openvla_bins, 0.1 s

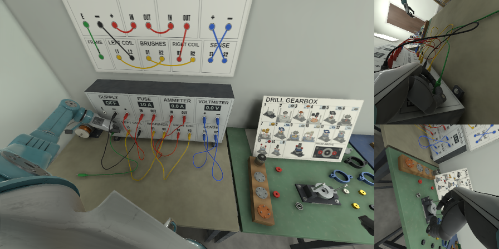R 487 295 358, 37 54 76, -35 -67 65, 11, tips 18 28 106, 17 66 108, 6 43 74. L -381 36 750, 10 35 93, -97 -17 17, 0, tips 23 -38 104, 18 -58 108, 7 -45 63. Base. Head 29 46. Camera 625, 0 -70 -71

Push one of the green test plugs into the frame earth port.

128 128 128 128 128 128 30 128 128 128 128 128 128 128 128 128 128 128 128 128 128 128 1 128 128 128 128 128 128 128 128 128 128 128 128 128 128
